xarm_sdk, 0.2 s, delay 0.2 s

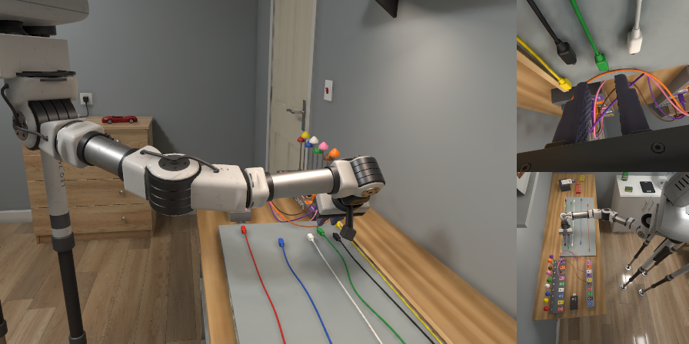R 843 171 69, -28 65 -71, -92 -40 0, 24. Base. Camera 837 -734 442, -18 95 -28, 98 19 3
arm.set_servo_cartesian([843.4, 171.2, 68.9, 179.7, 44.9, -66.7])
arm.set_gripper_position(188)
base.move(0.0, 0.0, 0.0)

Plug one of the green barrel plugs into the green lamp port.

arm.set_servo_cartesian([839.0, 181.5, 61.6, 179.7, 44.9, -66.3])
base.move(0.0, 0.1, 0.0)
